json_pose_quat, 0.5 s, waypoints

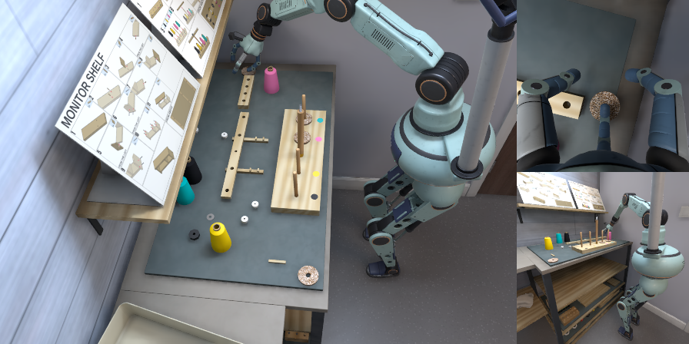R 641 -348 914, 53 8 -85, -27 -93 -26, 73, tips 0 -45 146, 39 22 146, -36 25 147. Base. Camera 400 1064 2053, 9 -61 -79, -100 -6 -8
{"arm": {"position": [0.641, -0.348, 0.914], "rotation": [0.089, -0.946, 0.165, -0.264], "gripper": 0.073, "thumb": [0.000, -0.045, 0.146], "index": [0.039, 0.022, 0.146], "middle": [-0.036, 0.025, 0.147]}, "base": [0.000, 0.000, 0.000]}

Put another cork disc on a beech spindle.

{"arm": {"position": [0.595, -0.340, 0.910], "rotation": [0.091, -0.946, 0.166, -0.262], "gripper": 0.085, "middle": [-0.052, 0.031, 0.147]}}
